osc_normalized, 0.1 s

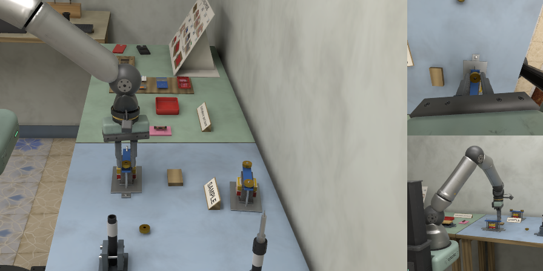R 488 -208 84, 0 0 -100, -99 -15 0, 24. Base. Camera 521 -1329 746, 13 88 -46, 99 -11 6

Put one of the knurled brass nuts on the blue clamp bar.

[0.000, 0.000, 0.000, -0.001, 0.000, -0.324, 0.99, 0.000, 0.000, 0.000]
